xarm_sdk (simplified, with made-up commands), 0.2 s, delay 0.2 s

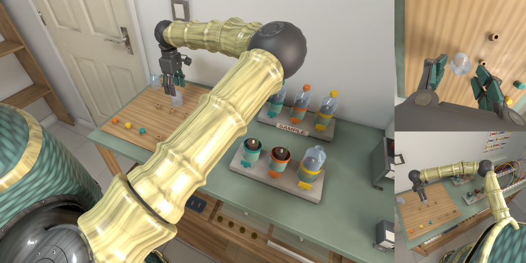R 707 150 100, 1 -1 -100, -99 -14 0, 65. Camera 120 -429 627, 56 45 -70, 59 -81 -5
arm.set_servo_cartesian([707.1, 150.4, 100.3, -179.7, -0.7, -82.0])
arm.set_gripper_position(491)

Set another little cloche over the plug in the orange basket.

arm.set_servo_cartesian([707.6, 150.6, 64.7, -179.6, -0.7, -82.0])
